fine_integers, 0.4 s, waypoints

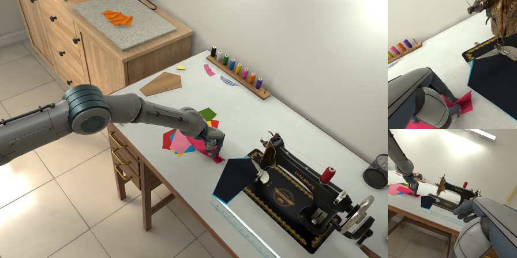R 483 -56 950, 13 45 -89, 86 40 33, 93, tips 15 -10 122, 21 103 119, 4 105 123, -13 105 119, -28 101 98. L 714 414 774, 9 -22 -97, -81 -59 6, 0, tips 16 -41 121, 17 -56 121, 7 -33 75, -8 -28 68, -17 -30 59. Camera 441 -233 1671, 18 64 -75, 98 -17 9
48292,-5606,95015,-15027,-25237,-7000,9310,1482,-971,12204,2128,10338,11907,393,10506,12291,-1256,10535,11947,-2838,10149,9843,71430,41445,77391,26559,-13344,2681,0,1621,-4118,12065,1673,-5583,12079,698,-3270,7506,-805,-2813,6788,-1655,-3043,5899

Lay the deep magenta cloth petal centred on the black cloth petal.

48338,-5572,95017,-15025,-25232,-6994,9310,1481,-970,12205,2128,10337,11907,393,10506,12291,-1256,10535,11947,-2838,10148,9843,72621,41281,82268,26263,-15216,3810,0,1508,-4294,11987,1698,-5167,11989,681,-3285,7682,-808,-2920,6745,-1664,-3061,6239
